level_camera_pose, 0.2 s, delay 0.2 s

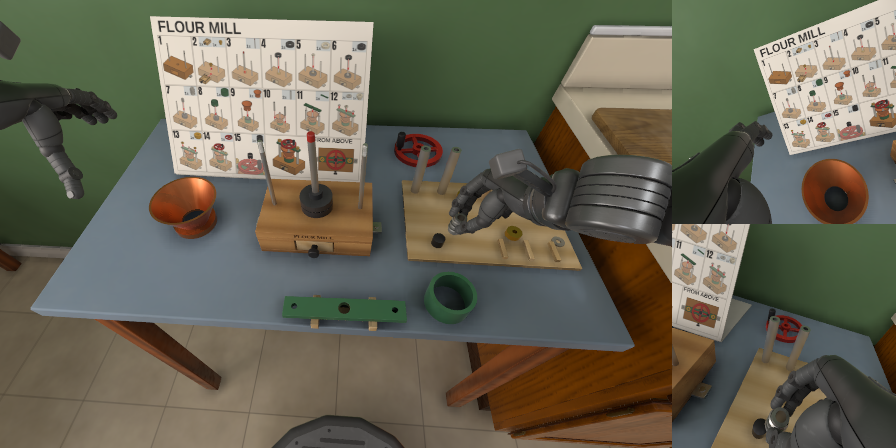R 200 401 323, -37 93 7, 18 0 98, 16, tips 15 29 124, 24 60 125, 6 61 125, -10 41 56, -22 41 51. L -330 288 348, 25 97 5, 20 0 -98, 96, tips 15 36 107, 21 -130 107, 4 -130 108, -13 -130 105, -31 -125 83. Base. Head 4 45. Camera 1292, -1 79 62, 100 1 0
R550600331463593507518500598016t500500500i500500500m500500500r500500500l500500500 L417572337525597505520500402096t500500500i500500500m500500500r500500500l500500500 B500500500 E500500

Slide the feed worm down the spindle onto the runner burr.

R530583329467593518547500588002t501516495i498492497m500492496r500501500 Lt500500501l500500501
